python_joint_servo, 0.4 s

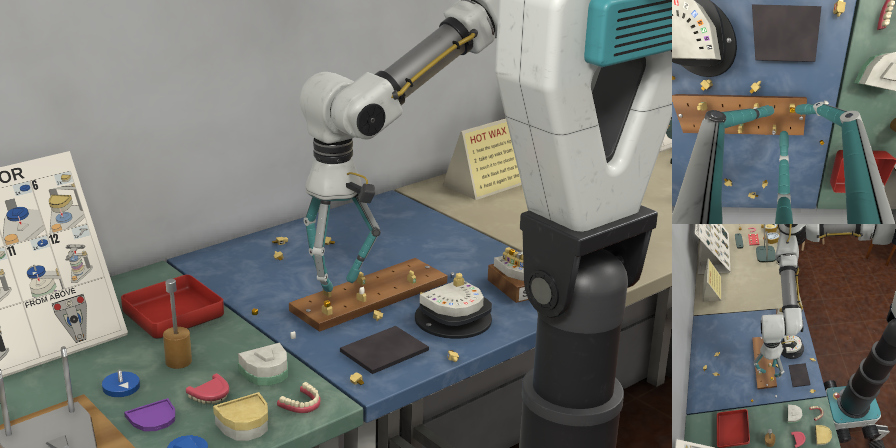R joints 84 20 -116 104 77 -64 26, 498 6 76, 0 0 -100, 46 89 0, 41, tips 0 -24 200, 23 13 200, -26 15 200. Torso joints 515. Base. Camera -753 878 869, 74 -52 -42, -58 -82 -1
arm.servo_j([1.465, 0.343, -2.032, 1.808, 1.338, -1.122, 0.449])
arm.gripper.move(0.041)
arm.move_thumb(0.000, -0.024, 0.200)
arm.move_index(0.023, 0.013, 0.200)
arm.move_middle(-0.026, 0.015, 0.200)
torso.move(0.515)
base.move(0.000, 0.000, 0.000)

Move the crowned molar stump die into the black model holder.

arm.servo_j([1.476, 0.299, -2.073, 1.776, 1.350, -1.079, -0.005])
arm.gripper.move(0.025)
arm.move_thumb(0.000, -0.018, 0.199)
arm.move_index(0.014, 0.008, 0.199)
arm.move_middle(-0.016, 0.009, 0.198)
torso.move(0.516)
